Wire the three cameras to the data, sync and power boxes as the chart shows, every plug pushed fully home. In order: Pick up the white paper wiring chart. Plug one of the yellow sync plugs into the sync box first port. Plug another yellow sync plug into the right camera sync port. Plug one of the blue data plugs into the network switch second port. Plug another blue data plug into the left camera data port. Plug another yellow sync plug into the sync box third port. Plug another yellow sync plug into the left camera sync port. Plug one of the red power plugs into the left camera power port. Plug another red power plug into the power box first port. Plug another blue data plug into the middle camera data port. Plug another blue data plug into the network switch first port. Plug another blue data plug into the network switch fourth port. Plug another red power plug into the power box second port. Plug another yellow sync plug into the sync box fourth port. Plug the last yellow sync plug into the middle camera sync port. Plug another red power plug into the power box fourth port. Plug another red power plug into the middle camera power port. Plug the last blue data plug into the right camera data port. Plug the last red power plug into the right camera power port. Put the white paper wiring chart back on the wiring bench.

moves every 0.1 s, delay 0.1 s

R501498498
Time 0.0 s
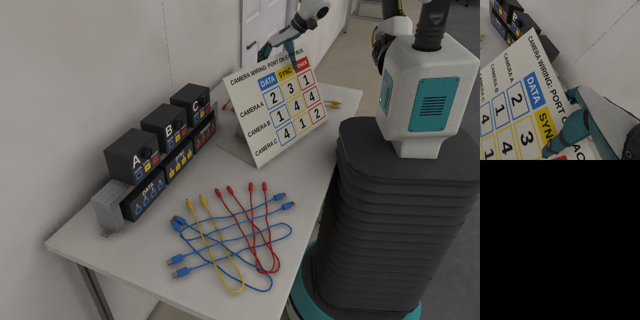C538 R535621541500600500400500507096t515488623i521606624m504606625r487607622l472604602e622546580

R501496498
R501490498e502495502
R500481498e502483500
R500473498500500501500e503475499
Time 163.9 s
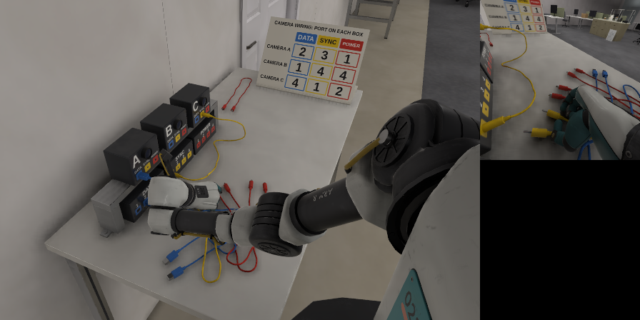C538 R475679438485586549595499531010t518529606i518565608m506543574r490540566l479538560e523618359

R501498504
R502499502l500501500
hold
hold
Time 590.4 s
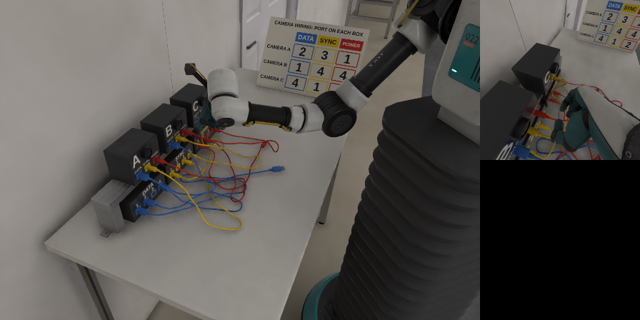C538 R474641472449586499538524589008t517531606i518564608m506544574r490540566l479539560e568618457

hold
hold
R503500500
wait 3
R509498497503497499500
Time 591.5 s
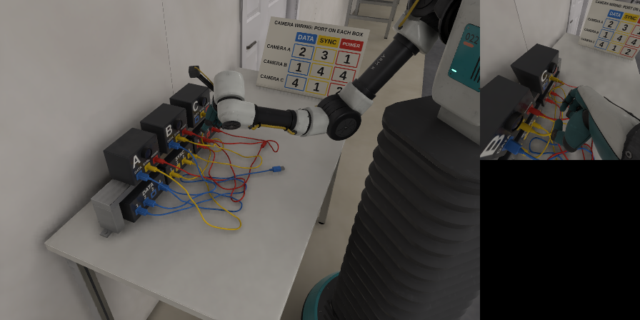C538 R481640469454589501528514595008t517531606i518564608m506544574r490540566l479539560e574622454

R526493488509487494500
R524494488508488495500
R522495490507490496500
R514496493504494497500
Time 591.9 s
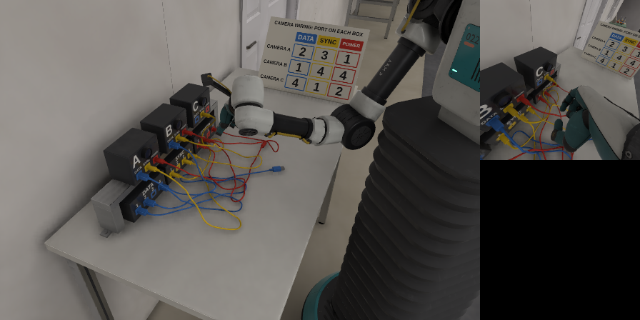C538 R491638465460592504513502599008t517531606i518564608m506544574r490540566l479539560e582626450

hold
hold
hold
hold
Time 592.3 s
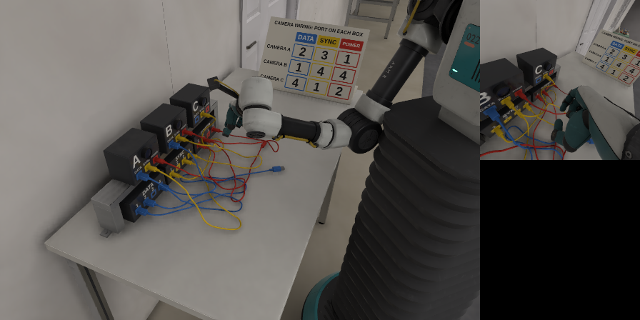C538 R492637464462592504511500599008t517531606i518564608m506544574r490540566l479539560e583626449

hold
Ri500500501
Rt501497505i499504506
Rt500486514i497517515
Rt500472518i497532516
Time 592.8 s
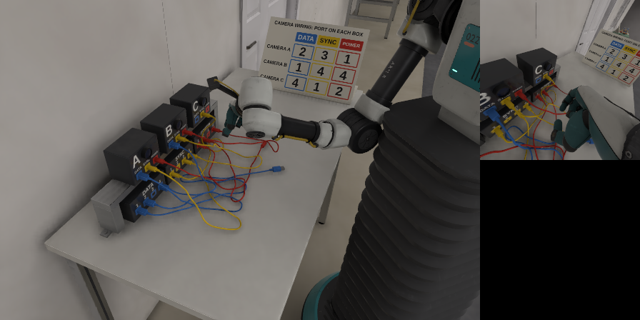C538 R492637464462592504511500599023t518522616i515576620m506544574r490540566l479539560e583626449

Rt500464512i499535508
Rt499472503
Rt497485498
Rt497494498i500503499
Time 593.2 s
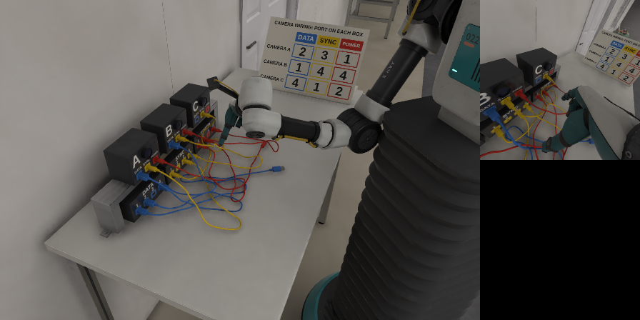C538 R492637464462592504511500599070t516490623i515605624m506544574r490540566l479539560e583626449

hold
hold
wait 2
R505501500499495499500t500510502i500490502
R509504501498490498500t500518502i500482502
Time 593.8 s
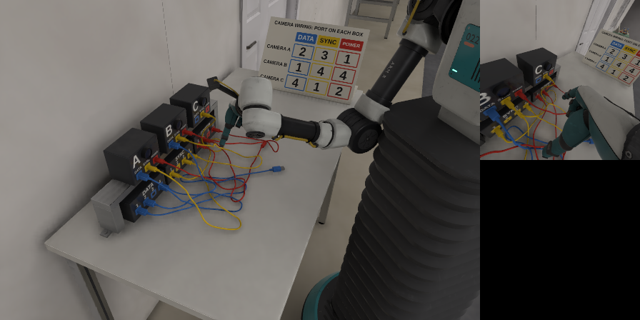C538 R492638464462592503509501600069t515490623i515604624m506544574r490540566l479539560e584626449

R512506503498485497500i500483501
R513507503497483497500t500512500i500488500
R514508504497481497500t500511500i500488500
R514509504498480497500t500513500i500488500
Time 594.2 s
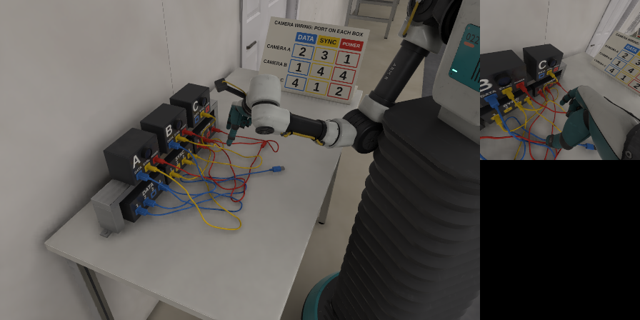C538 R496640465466594493490504599043t515507625i515585625m506544574r490540566l479539560e591630455

R514509504498479496500t500512500i500488500
R513508504498479496500t500509500i500488500
R512508504499479496500t500509500i500490500
R512508504499479496500t500509500i500495500
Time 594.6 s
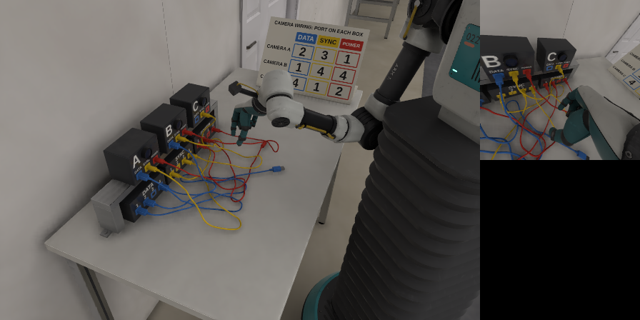C538 R501644466476595481459508591019t515522625i515568626m506544574r490540566l479539560e598633465

R512507504499480496500t501503499i501495499
R512506504500480496500t502515496i503482495m500500498r500500498l500500498
R512506504500480495500t500505499i500494499m499500500r500500499l500500499
R512506504500480495500t501514496i501489496m500500498r500500498l500500498
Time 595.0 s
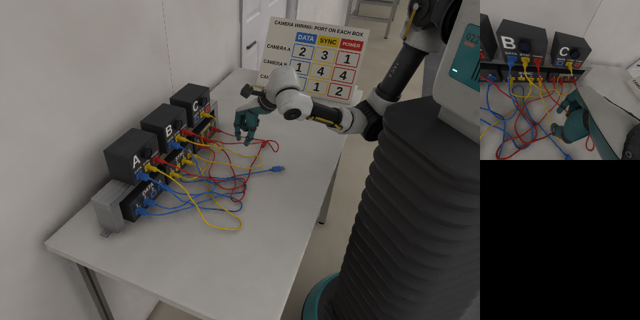C538 R505647468486596476439511578003t516532623i517556623m506544573r490540565l479539559e602633477

R511506504499479495500t499494502i498510503m500500501r500500501l500500501
R511506504499480494500
R511505504499480493500
R511504504499480493500
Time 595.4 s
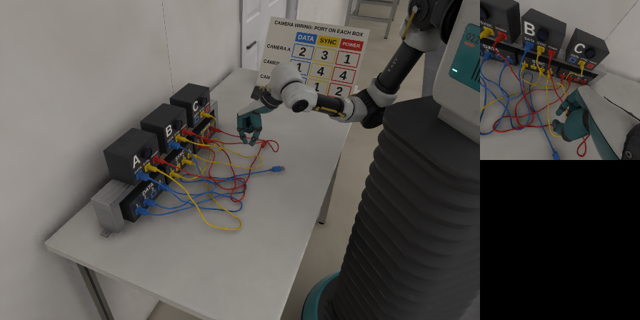C538 R510650469503596473419519556010t515529624i515564626m506544574r490540566l478539559e604629492

R512504503499481493500
R512504503499481492500
R513504504498481491500
R513504504498482490500
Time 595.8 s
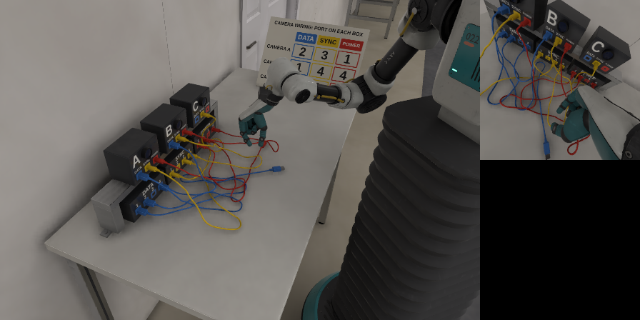C538 R515652470521594475410529532011t515528624i515564626m506544574r490540566l478539559e603623504

R514504504497483490500
R514503504496483489500
R514503505496483489500
R515503504495483489500
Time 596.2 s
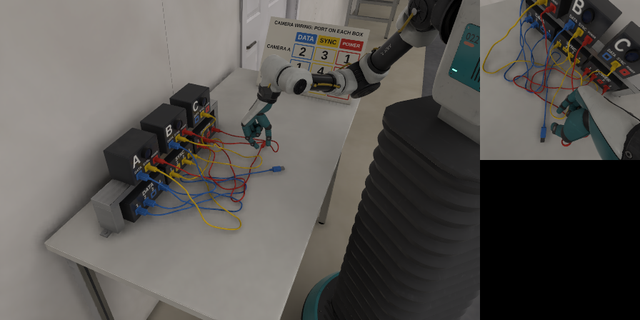C538 R521653472541589478410544509011t515528624i515564626m506544574r490540566l478539559e599616514

R516503504495484489500
R515502504494486490500
R514502504494487491500
R513502503495489492500
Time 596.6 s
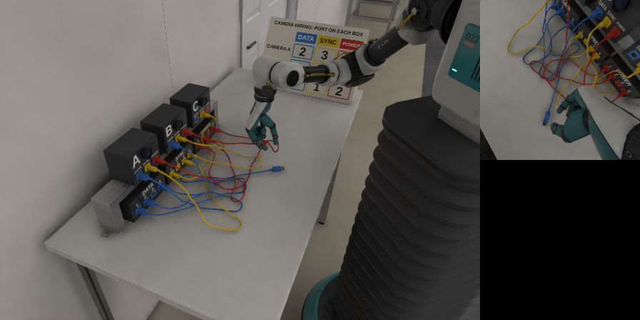C538 R527655473557580482418556487011t515528624i515564626m506544574r490540566l478539559e597611518

R509501502497493495500
hold
hold
hold
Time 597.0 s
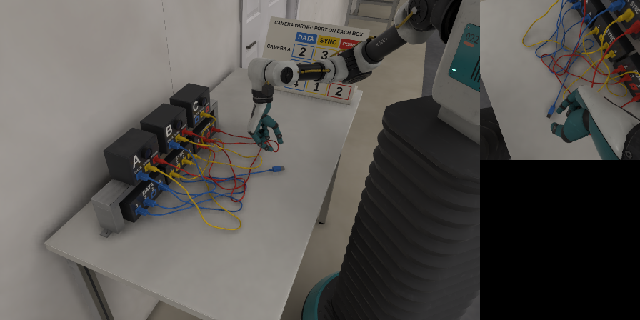C538 R529655473562576483422559480011t515528624i515564626m506544574r490540566l478539559e596611518

B506501506
B517502515
B528504524
B535506530
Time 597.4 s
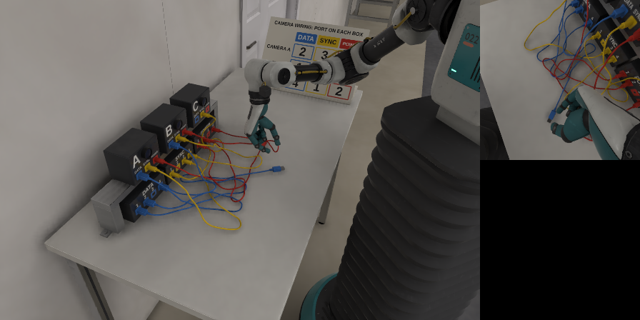C538 R522655466562577485422559477011t515528624i515564626m506544574r490540566l478539559e586611513

B539506533
B536506531
R500498499 B530505527
B521504519
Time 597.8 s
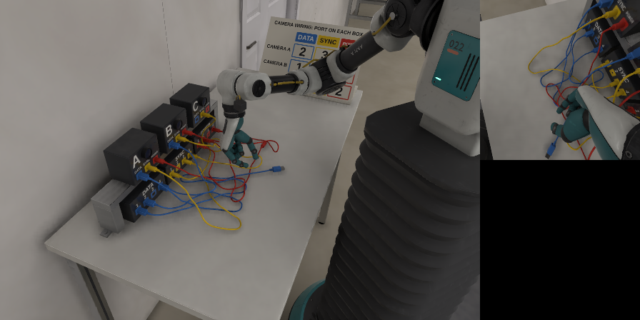C538 R506655449563577491425559470011t515528624i515564626m506544574r490540566l478539559e565613499

R498500498 B510501509
hold
hold
R504497502
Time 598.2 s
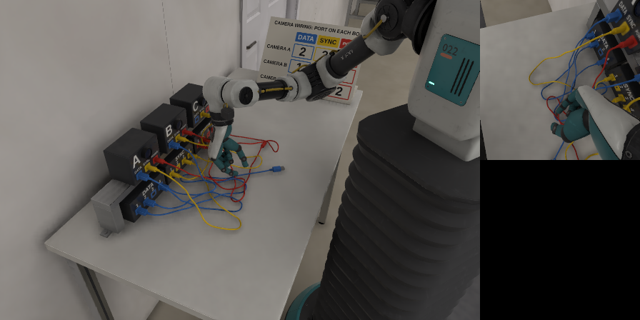C538 R503655446564577492425559469011t515528624i515564626m506544574r490540566l478539559e561613496

hold
hold
hold
hold
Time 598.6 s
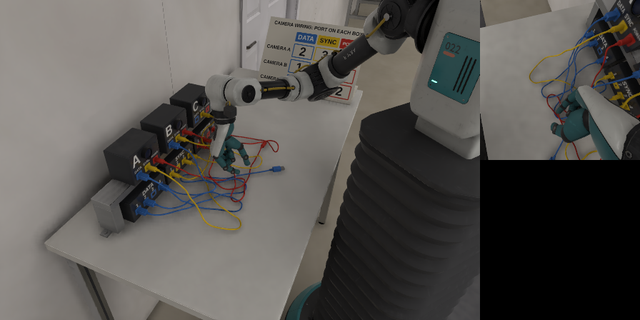C538 R502655445564577492425559469011t515528624i515564626m506544574r490540566l478539559e561614495

hold
hold
hold
R503498502499496499500
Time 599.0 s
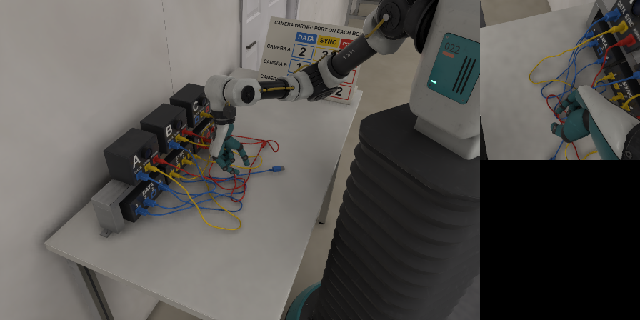C538 R503655446564577492425559469011t515528624i515564626m506544574r490540566l478539559e561614495

R505498505498491498500
R507497509496486498500
R507496510494483497500
R507495511493482497500
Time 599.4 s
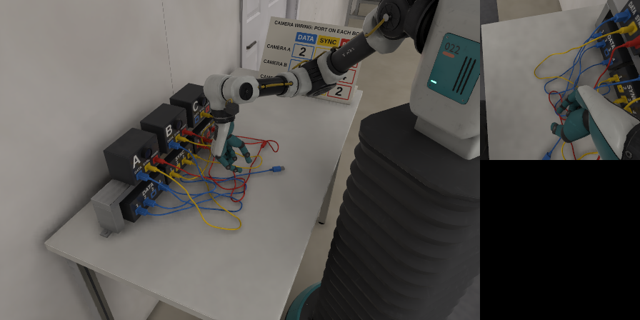C538 R505654449566575499433559454011t515528624i515564626m506544574r490540566l478539559e560610499

R507496511492481498500
R506496511492481499500
R505496510491481499500
R504496509491482500500
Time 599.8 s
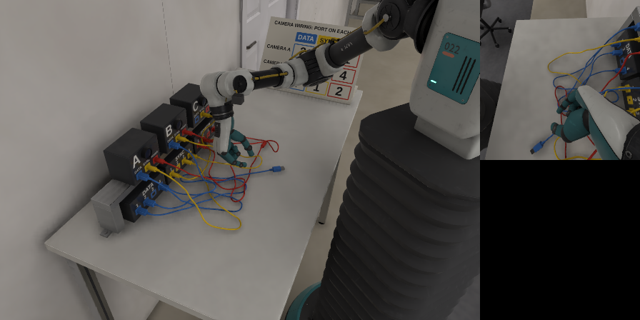C538 R507653454567574508449554433011t515528624i515564626m506544574r490540566l478539559e558605503

R504496509490482501500
R504496509490482501500
R504496508489482501500
R504496507489483501500
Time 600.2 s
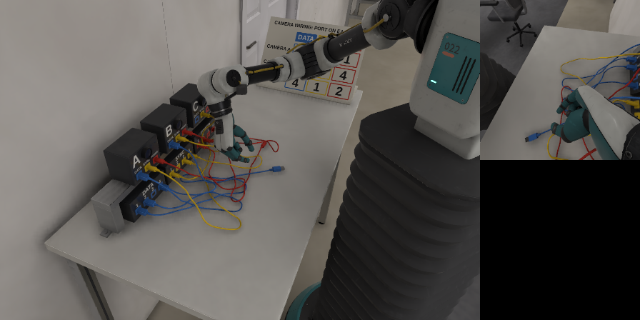C538 R509652459563577515471541413011t515528624i515564626m506544574r490540566l478539559e556601506

R504496507488483501500
R505496507488483501500
R505497507488483501500
R506497507488484501500
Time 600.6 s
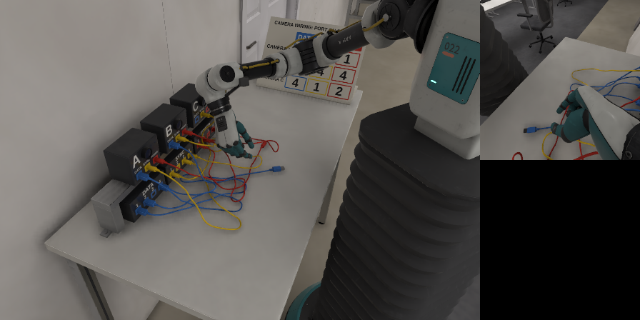C538 R510652462558580516492525404011t515528624i515564626m506544574r490540566l478539559e555599507

R508498506487484500500
R510499506487485500500
R512503506487485500500
R516510507488487500500
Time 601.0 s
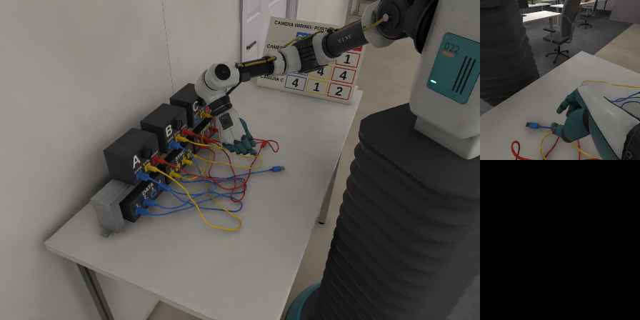C538 R513652464555583513510510401011t515528624i515564626m506544574r490540566l478539559e555598508

R520518507490489499500
R521523505494493499500
R519523503
R512515501
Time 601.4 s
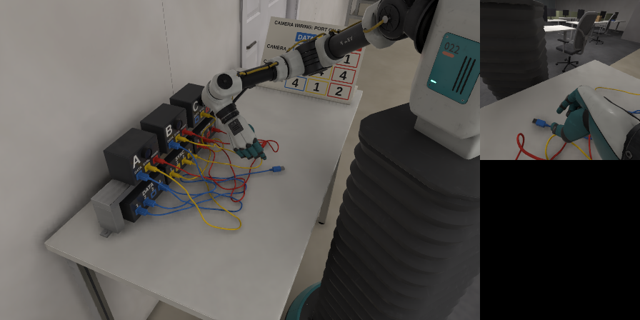C538 R521662467554583511520500402011t515528624i515564626m506544574r490540566l478539559e559601508

hold
hold
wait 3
R499498499
hold
